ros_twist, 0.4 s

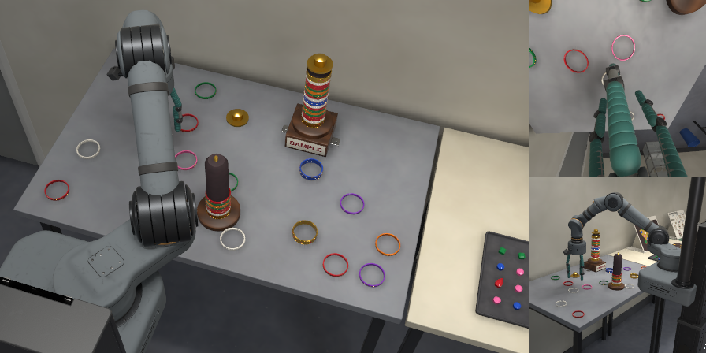R 580 113 95, -1 -1 -100, -68 -73 1, 76. Base. Camera -396 -417 1388, 57 15 -81, 29 -96 3

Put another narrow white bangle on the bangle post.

twist: {linear: {x: 0.027, y: 0.040, z: -0.078}, angular: {x: 0.00, y: 0.00, z: 0.00}}
gripper: {position: 0.076}
cmd_vel: {linear: {x: 0.000, y: 0.000}, angular: {z: 0.000}}
